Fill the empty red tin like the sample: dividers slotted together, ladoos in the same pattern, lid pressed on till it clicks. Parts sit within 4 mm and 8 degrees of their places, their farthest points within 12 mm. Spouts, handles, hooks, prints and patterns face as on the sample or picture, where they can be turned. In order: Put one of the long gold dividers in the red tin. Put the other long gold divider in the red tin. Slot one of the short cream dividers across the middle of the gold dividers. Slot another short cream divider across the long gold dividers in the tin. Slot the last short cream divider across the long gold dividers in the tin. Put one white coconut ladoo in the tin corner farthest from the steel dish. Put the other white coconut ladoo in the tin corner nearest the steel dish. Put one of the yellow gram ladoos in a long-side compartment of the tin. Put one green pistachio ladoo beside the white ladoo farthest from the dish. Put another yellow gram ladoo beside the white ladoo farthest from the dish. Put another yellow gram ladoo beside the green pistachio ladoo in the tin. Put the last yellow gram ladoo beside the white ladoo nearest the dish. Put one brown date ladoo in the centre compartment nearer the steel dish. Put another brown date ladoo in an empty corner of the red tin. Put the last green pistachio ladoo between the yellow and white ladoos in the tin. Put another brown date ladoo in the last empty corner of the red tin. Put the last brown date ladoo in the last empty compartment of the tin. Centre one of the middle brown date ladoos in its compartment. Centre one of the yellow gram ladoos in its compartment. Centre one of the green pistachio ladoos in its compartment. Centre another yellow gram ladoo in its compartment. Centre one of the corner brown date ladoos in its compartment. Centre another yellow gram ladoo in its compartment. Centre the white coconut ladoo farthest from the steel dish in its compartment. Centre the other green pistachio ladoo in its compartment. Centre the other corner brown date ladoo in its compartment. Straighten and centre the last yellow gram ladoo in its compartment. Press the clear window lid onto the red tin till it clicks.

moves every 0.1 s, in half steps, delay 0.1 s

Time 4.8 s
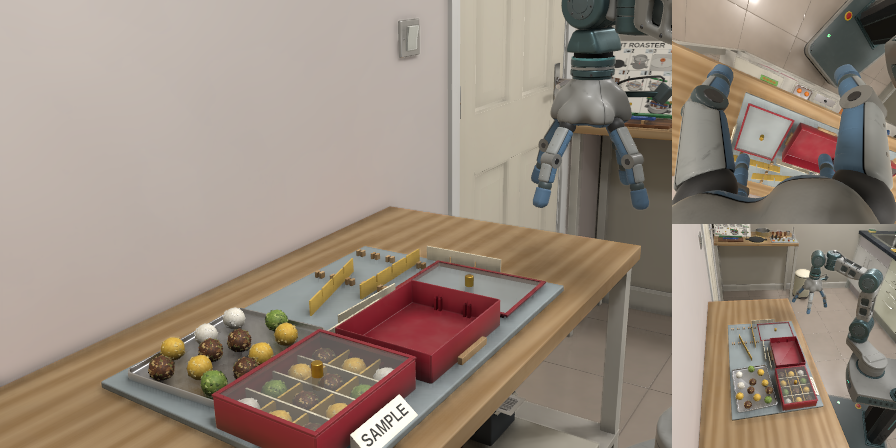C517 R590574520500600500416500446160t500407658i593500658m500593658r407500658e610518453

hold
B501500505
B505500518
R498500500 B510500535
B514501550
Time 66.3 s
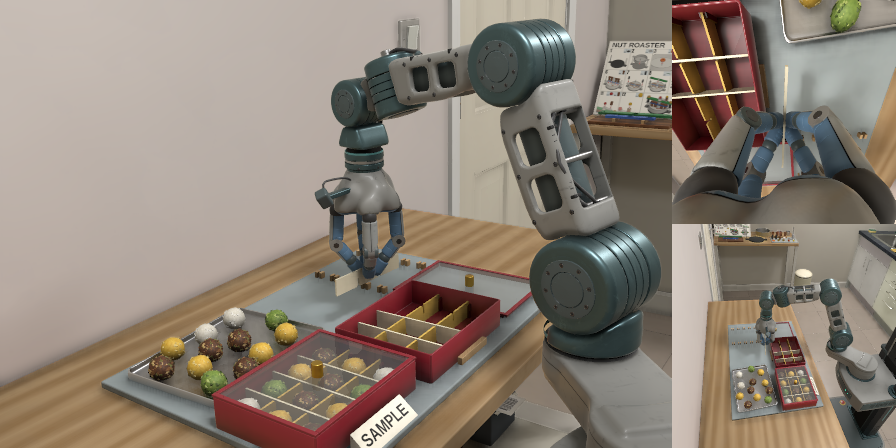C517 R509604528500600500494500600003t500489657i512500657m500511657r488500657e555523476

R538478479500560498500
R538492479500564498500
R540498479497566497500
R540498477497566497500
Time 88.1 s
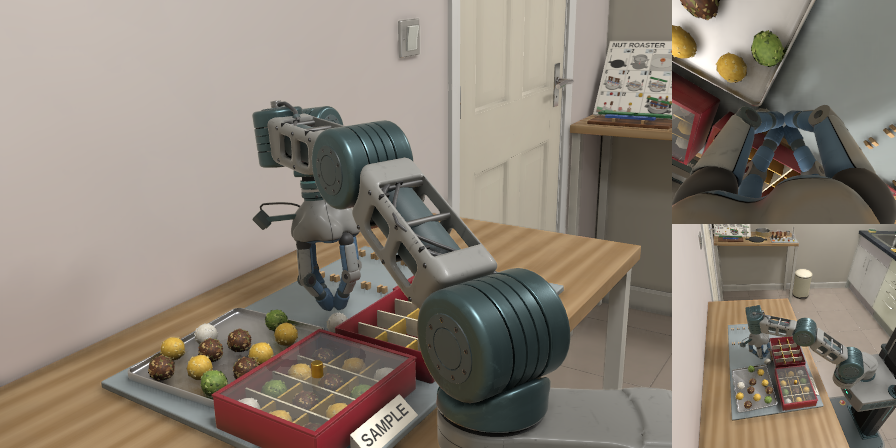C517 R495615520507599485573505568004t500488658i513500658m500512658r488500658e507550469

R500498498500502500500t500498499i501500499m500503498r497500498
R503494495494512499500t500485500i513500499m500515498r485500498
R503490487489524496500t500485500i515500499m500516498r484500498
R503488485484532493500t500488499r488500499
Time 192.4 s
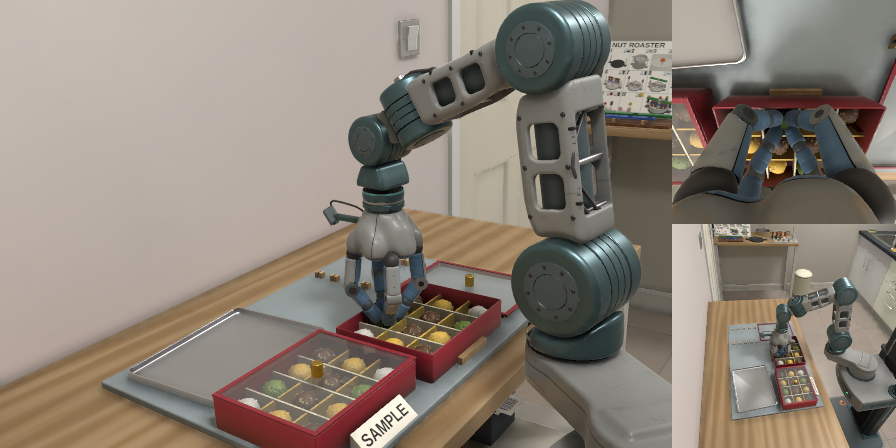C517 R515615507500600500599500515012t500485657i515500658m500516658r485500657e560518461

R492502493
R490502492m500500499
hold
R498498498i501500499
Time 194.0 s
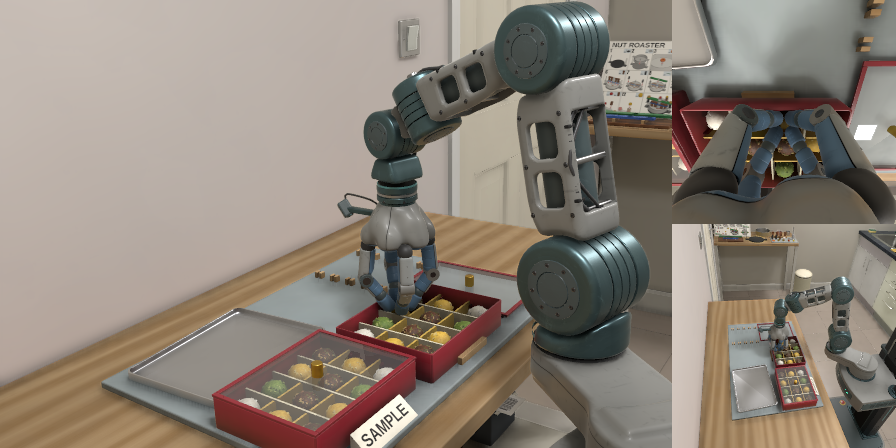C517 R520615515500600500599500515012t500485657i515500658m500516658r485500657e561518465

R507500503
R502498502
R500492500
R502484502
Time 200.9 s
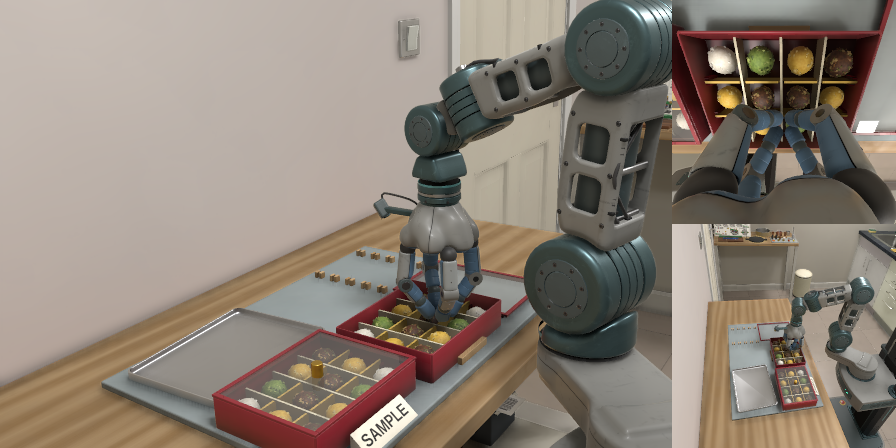C517 R532611499500600500599500515012t500485657i515500657m500515658r485500657e576517449

R456498487
R476498495
hold
R500500500
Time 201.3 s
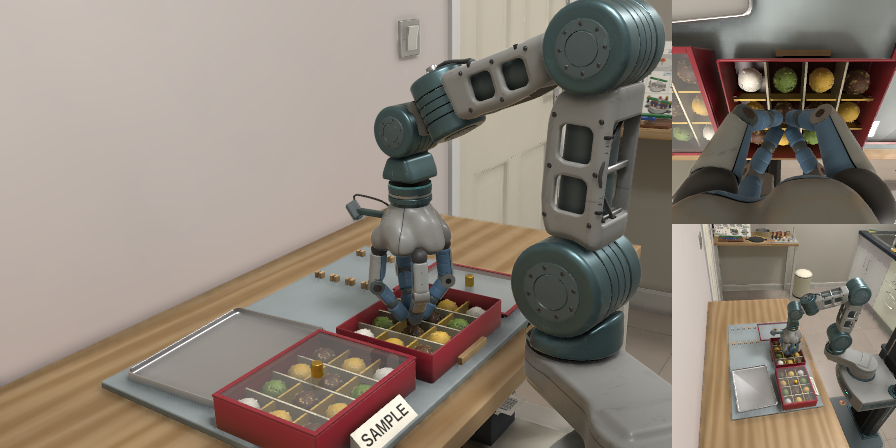C517 R523610497500600500599500515012t500485657i515500657m500515658r485500657e571517451

hold
hold
R503504469e520502487
R509508437
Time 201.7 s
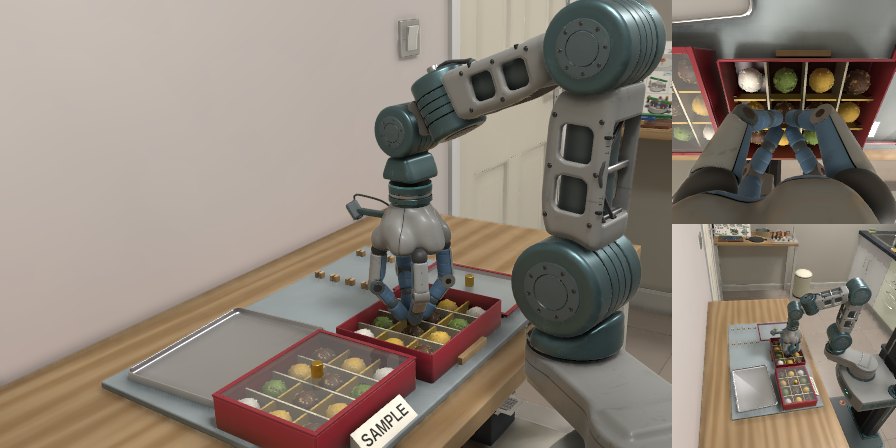C517 R524611497500600500599500515012t500485657i515500657m500515658r485500657e571517451

R512512422
R509518428
R505520456
R502516483
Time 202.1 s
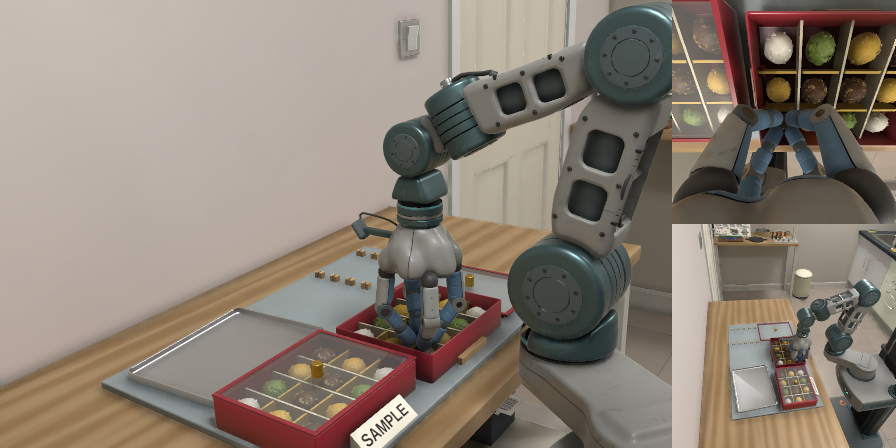C517 R526614482500600501599500515012t500485657i515500657m500515658r485500657e579519444

R501510496
R502504498e505498511
R503502495m500501500e509498512
R503502495e508500508
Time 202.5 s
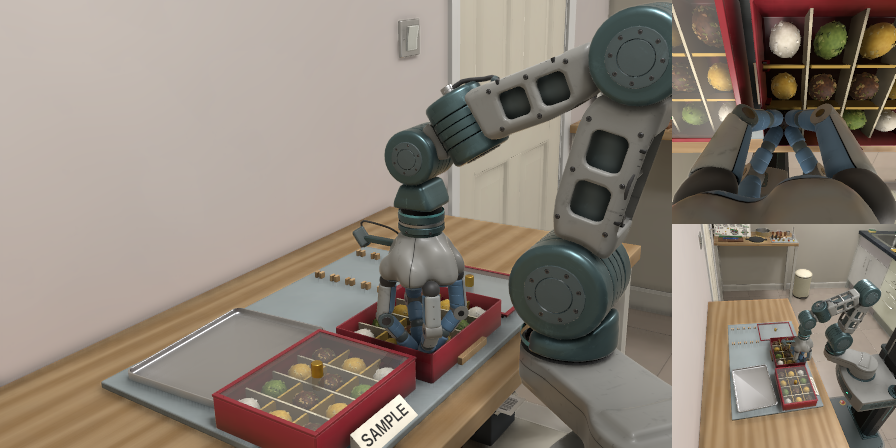C517 R526615480500600501599500515011t500485657i515500657m500515658r485500657e580519444

R501500496m500501500e506500507
R500498498e506498507
R500490500i500500501e508500507
R502482502e515502503
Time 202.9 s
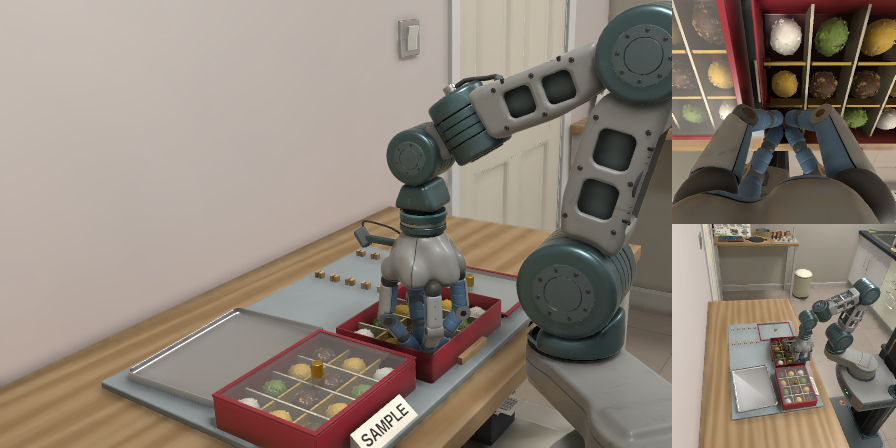C517 R526615480500600500599500515011t500485657i516500657m500515657r485500657e582519445

R514480517505500503500e526504496
R526486535510500506500e536502494
R532500542512500508500i500500499e537500500
R529510541512500508500e531498503
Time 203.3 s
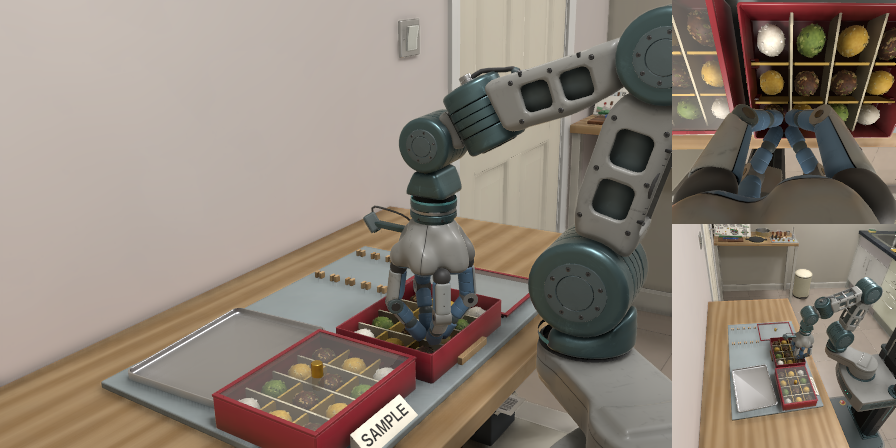C517 R530612485497600505599502515012t500485657i516500658m500516658r485500657e587519445

R518514525509500504500e518498506
R506514509e506496507
Re502498508
R500504500498500500500
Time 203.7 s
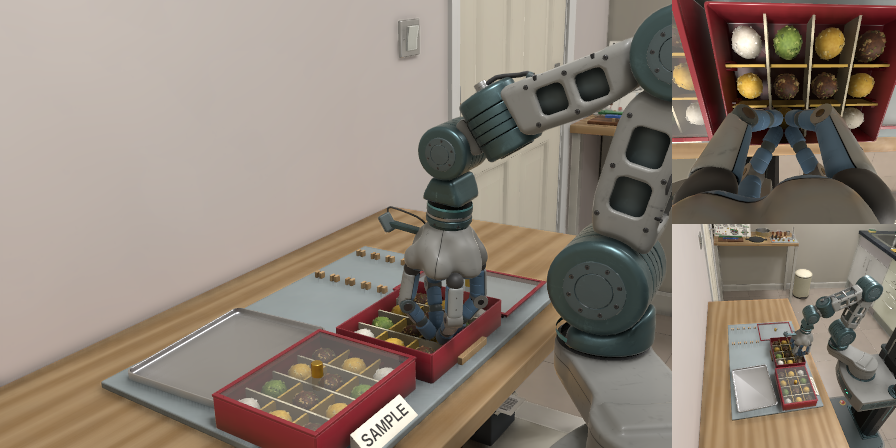C517 R533614489494599510599504516012t500485657i515500657m500516658r485500657e591519446

R500502502491500496500e483492518
R499502504483500489500
R499502506481500488500
R499502506481500488500
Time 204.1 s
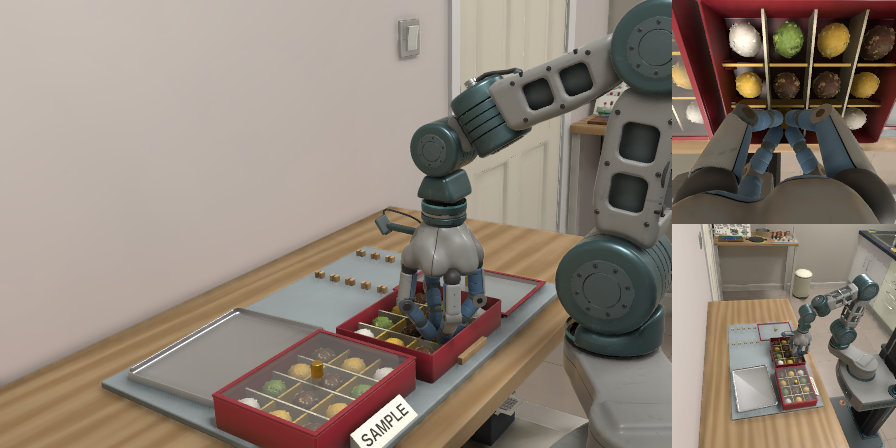C517 R533615490499600502599501515012t500485657i515500657m500516658r485500657e587517450

R501502506479500488500i500500501
R499502506479500486500
R499504506481500486500
R497504505481500488500
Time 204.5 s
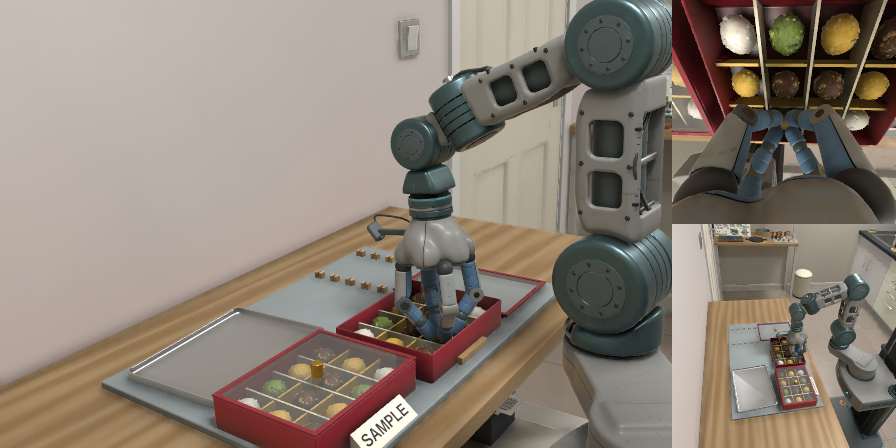C517 R533615490508599487599494516012t500485657i516500658m500516658r485500657e578517457

R499502504481500488500
R499502504481500490500
R499502504488500492500
R500500502
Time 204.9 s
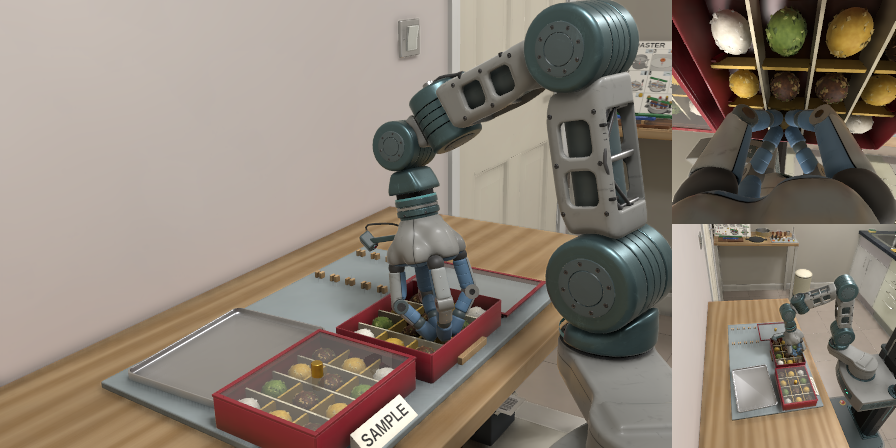C517 R533615491516595474598488517012t500485657i515500658m500516658r485500657e569518464

R500494500
R498490502
R498484502
R500480502500500502500
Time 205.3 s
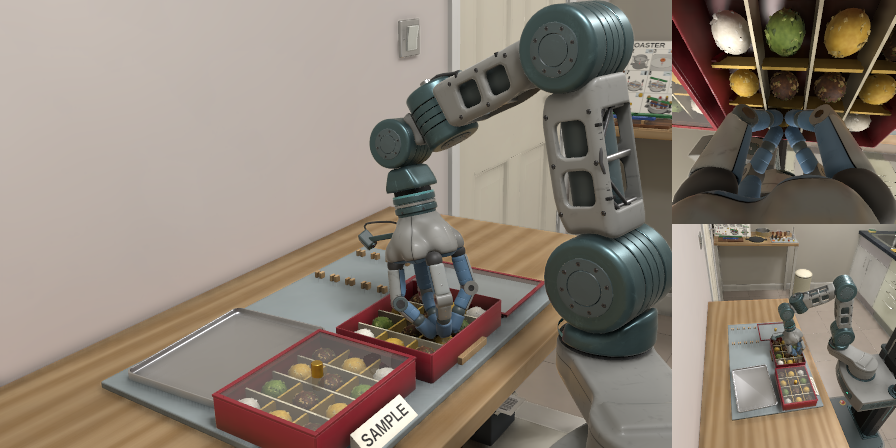C517 R533614491517595473598487517012t500485657i515500658m500516658r485500657e568518465

R511486512510500506500
R521492522519500512500
R529496529526500515500
R529496530528500516500
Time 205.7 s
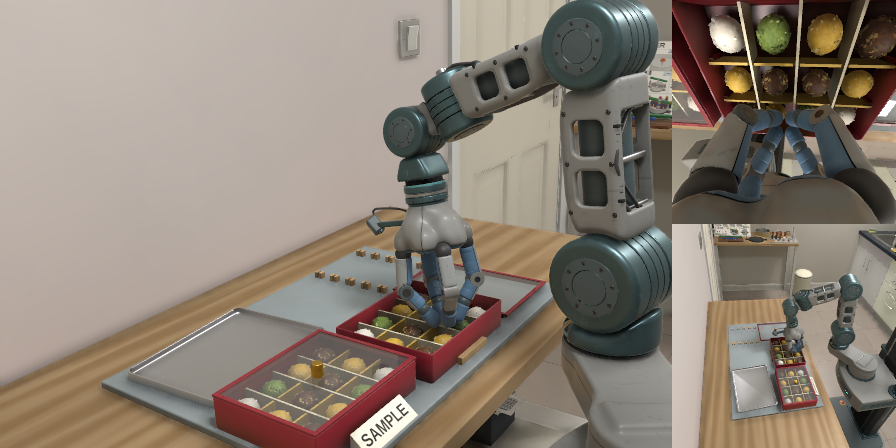C517 R536611495511598482598492516012t500485657i515500658m500516658r485500657e573517461

R525496529524500515500
R521496522519500512500
R513498513512500508500
R506498507507500505500
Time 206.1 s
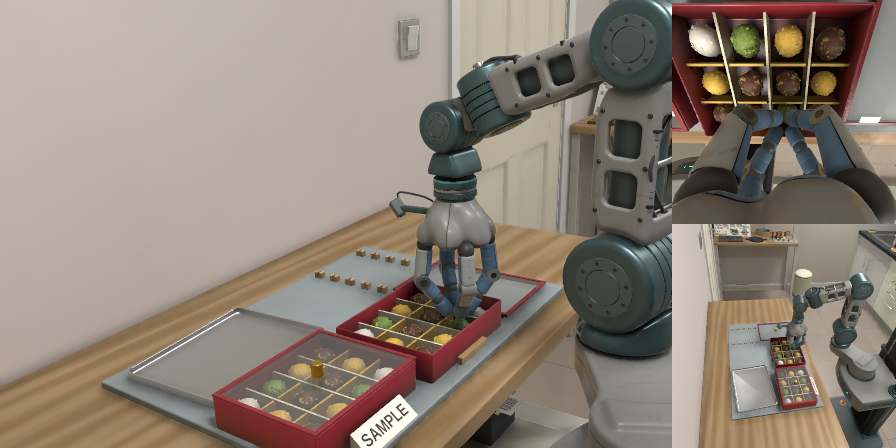C517 R540611501501600498599499515012t500485657i515500658m500516658r485500657e584517454

hold
hold
hold
R500514500
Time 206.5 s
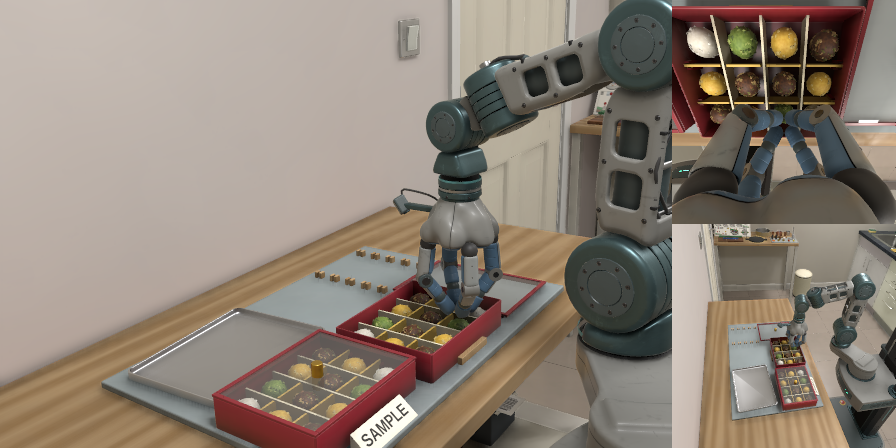C517 R541610501500600500599500515012t500485657i515500658m500516658r485500657e586517452

R500524502
R500524502
R500518500
R502510500
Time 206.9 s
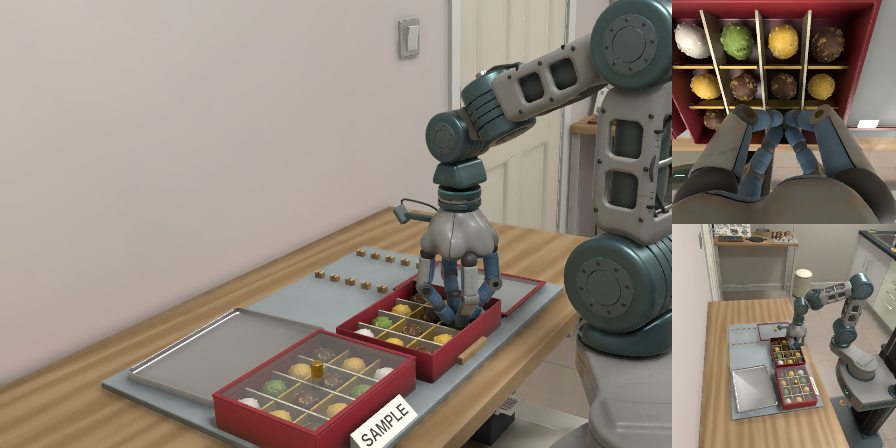C517 R541615502500600500599500515012t500485657i515500658m500516658r485500657e584517454

R502504498
R503502495
R503502495i500500499
hold
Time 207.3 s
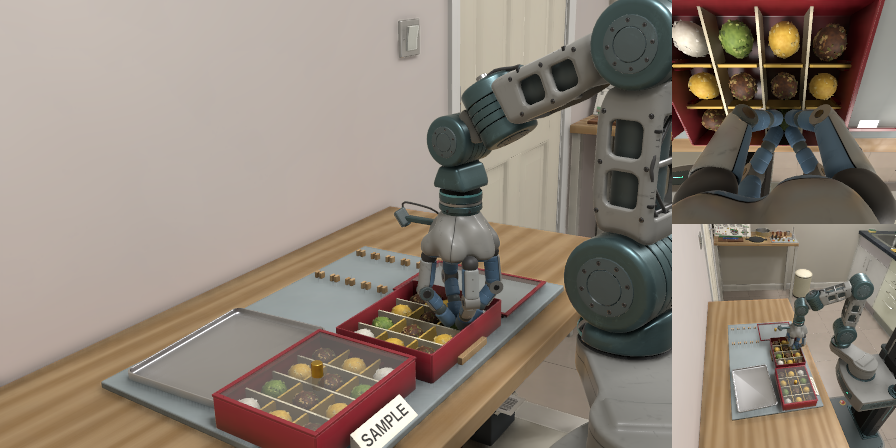C517 R541615501500600500599500515012t500485657i515500658m500515657r485500657e584517454

R502498500
R500490500
R497484497r499500500
R485484477
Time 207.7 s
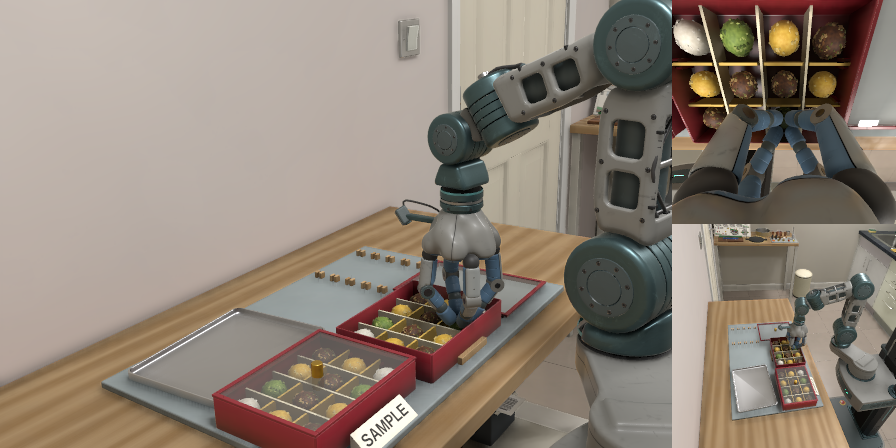C517 R541614501500600500599500515012t500485658i515500657m500516657r485500657e585517453

R472490457
R464500447500500498500
R465510450
R479514470
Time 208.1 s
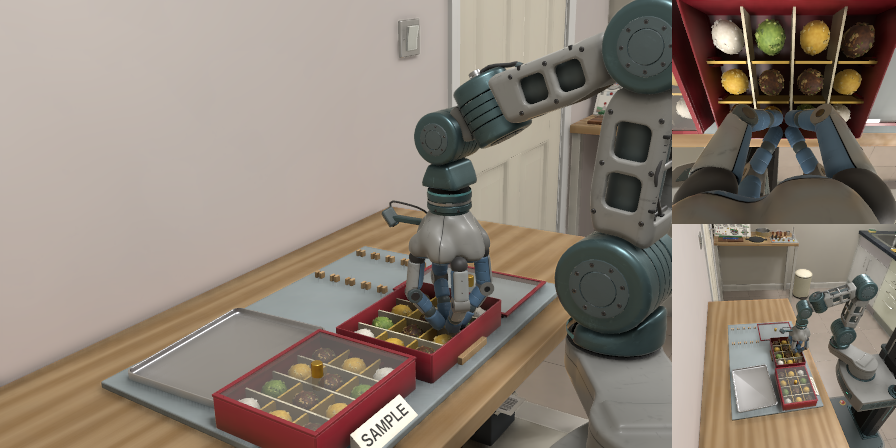C517 R535613492500600500599500515012t500485658i515500657m500516657r484500657e586517450

R494514489
R500510500
R501504504
R501502506r500500501
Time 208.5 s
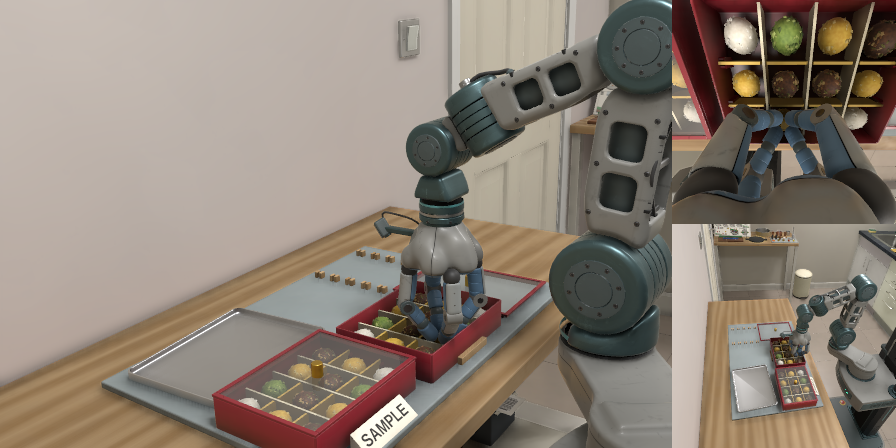C517 R534615490500600500599500515011t500485658i515500657m500515657r485500657e584517450

R500500508
hold
R500498502
R500490500
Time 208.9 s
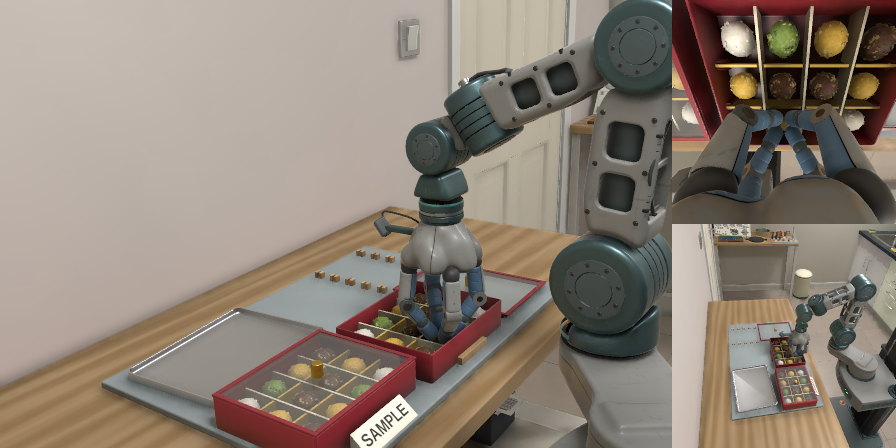C517 R534615491500600500599500515012t500485658i515500657m500515657r485500658e584517451

R496484501
R480486513
R462494525
R454504533
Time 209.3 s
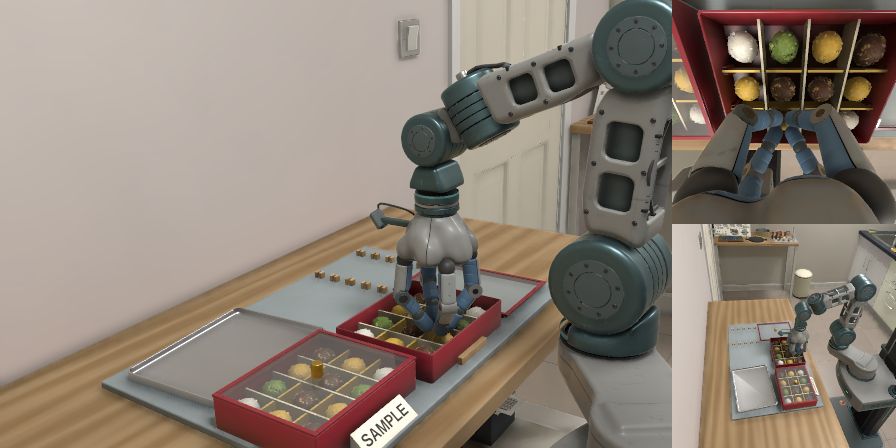C517 R531612492500600500599500515012t500485658i515500657m500515657r485500658e583517451

R455512530
R473514518
R491514506
R500508500
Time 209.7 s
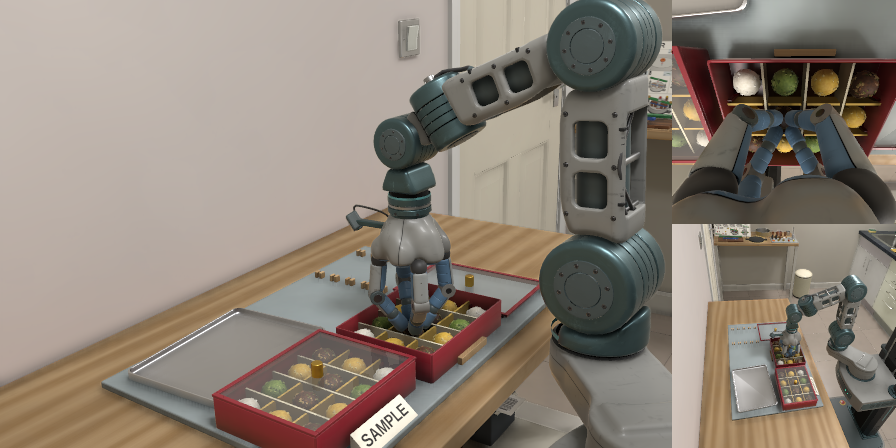C517 R524615498501600499599499515012t500485658i515500657m500515657r485500658e573517457

R500504502
R498502502i500500501
Rr500500499
R500500502
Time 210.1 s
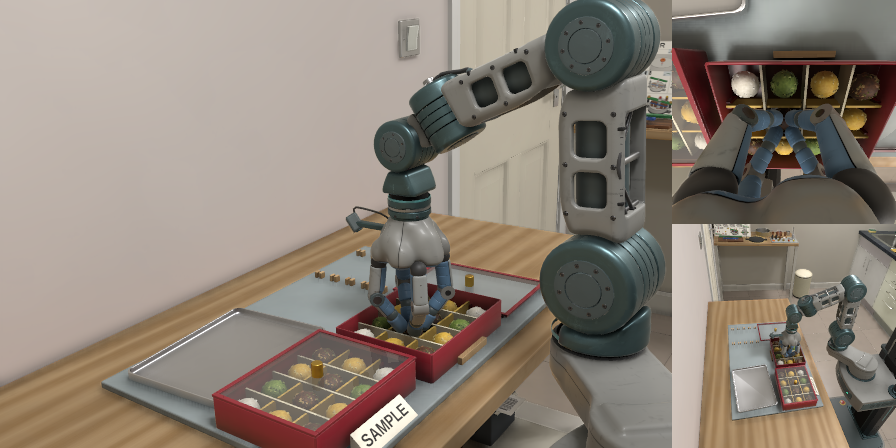C517 R523615498500600500599500515012t500485657i515500658m500515657r485500658e573517457

R500498502
R500492500
R501484506e511500502
R508484535
R515490570
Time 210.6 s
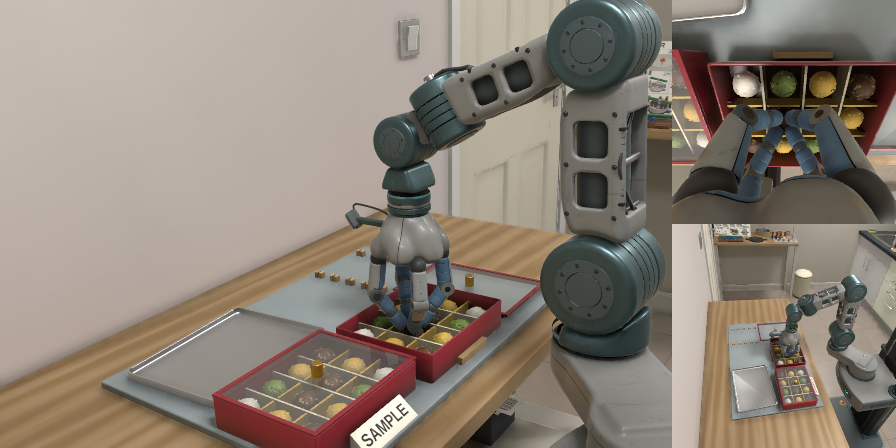C517 R523614499500600500599500515012t500485657i515500658m500516657r485500657e574517458

R517496586
R519500588
R519506586
R518512582
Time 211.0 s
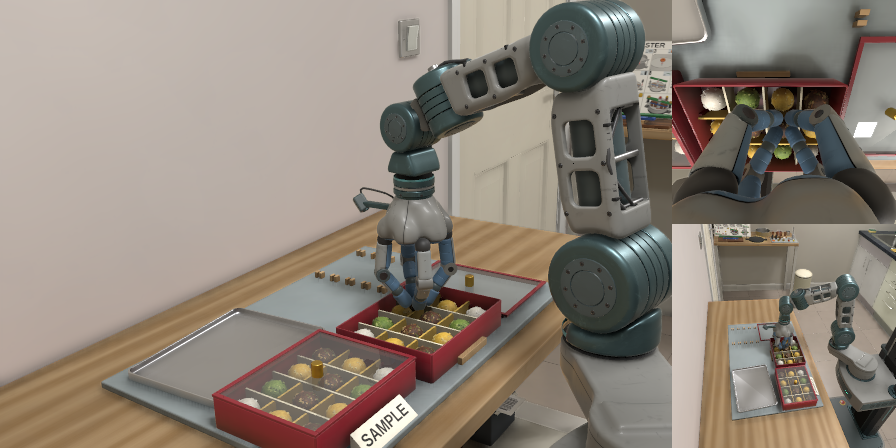C517 R527612515500600499599500515012t500485657i515500658m500516657r485500657e570518465

R509516551
R504514518
R498508500
R496506501
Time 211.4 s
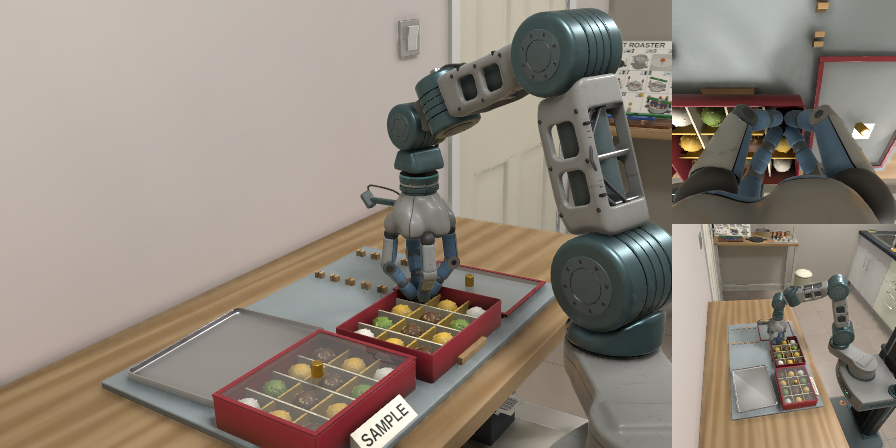C517 R529615526500600499599500515011t500485657i514500657m500515657r485500657e567520473

R494504501i502500500
R494502501
R496502501
R498498500i502500501
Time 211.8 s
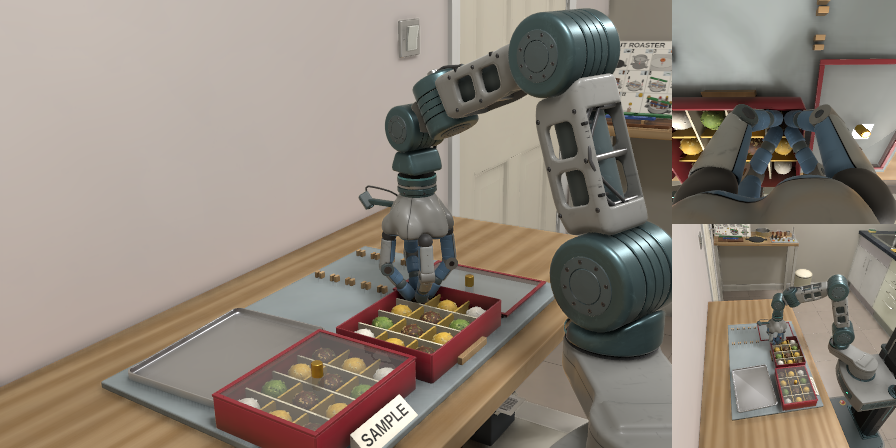C517 R529615527500600500599500515011t500485657i515500657m500515657r485500657e567521473

R498490498i502500501m500502501r500500501
R500484498i502500501
Ri501500500m500501500
R500496500i499500500m500499500
